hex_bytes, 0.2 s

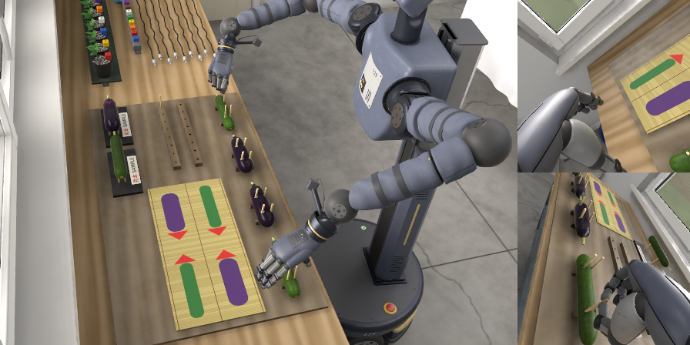R -49 1197 1659, -4 99 -10, -20 -11 -97, 0, tips 18 36 106, 19 53 108, 6 43 70, -10 40 62, -21 39 56. L 126 1069 806, 0 100 0, 94 0 34, 96, tips 15 12 123, 21 -106 124, 4 -106 125, -13 -107 122, -28 -104 102. Base. Camera 2042, 4 69 72, 100 -6 0

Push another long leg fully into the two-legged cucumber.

800800813800800800FFF81A8B578F82875F78A8018007E380280B7F180180D7E6800800800800800800000800800800800800800800800800800800800800800800800800800
